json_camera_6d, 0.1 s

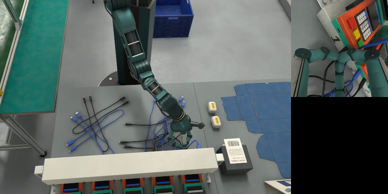R 165 235 1079, 6 97 25, -80 20 -57, 1, tips 0 -10 138, 4 2 135, -10 6 137. Base. Camera 1086, 4 -52 -85
{"arm": {"position": [0.165, 0.235, 1.079], "rotation": [0.600, 0.171, -0.781, -0.798, 0.198, -0.569], "gripper": 0.001, "thumb": [0.000, -0.010, 0.138], "index": [0.004, 0.002, 0.135], "middle": [-0.010, 0.006, 0.137]}, "base": [0.000, 0.000, 0.000]}

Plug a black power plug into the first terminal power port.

{"arm": {"position": [0.165, 0.247, 1.071], "rotation": [0.597, 0.164, -0.785, -0.800, 0.192, -0.569], "gripper": 0.000, "thumb": [0.000, 0.000, 0.131], "index": [-0.005, -0.002, 0.128], "middle": [0.002, -0.001, 0.128]}, "base": [0.000, 0.000, -0.001]}
